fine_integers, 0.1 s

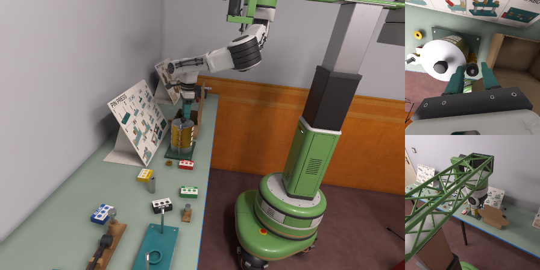R 600 130 164, 0 0 -100, 33 -94 0, 41. Base. Camera 468 1191 586, 3 -90 -44, -99 -9 10
59993,13042,16415,-30943,-5281,42,4113,0,0,0

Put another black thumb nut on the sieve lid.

60004,13056,16849,-30939,-5325,44,4113,-2,1,1
